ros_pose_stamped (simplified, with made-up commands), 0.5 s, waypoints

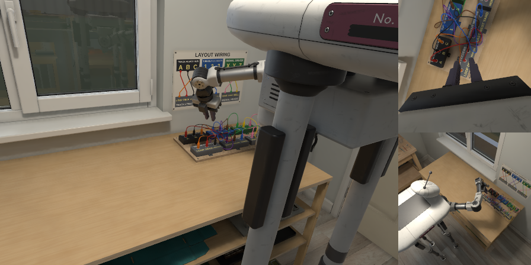R 779 -152 198, 27 -44 -86, -86 -51 -1, 21. Base. Camera -133 454 616, 78 -47 -41, -49 -87 7
pose: {position: {x: 0.7794, y: -0.1521, z: 0.1976}, orientation: {x: 0.837, y: -0.478, z: 0.232, w: 0.128}}
gripper: {position: 0.0211}
base: {forward: 0.0000, left: 0.0000, turn_left: 0.000}

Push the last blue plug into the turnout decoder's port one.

pose: {position: {x: 0.6583, y: -0.1123, z: 0.2274}, orientation: {x: 0.853, y: -0.488, z: 0.163, w: 0.093}}
gripper: {position: 0.0601}
base: {forward: -0.0001, left: -0.0002, turn_left: 0.000}
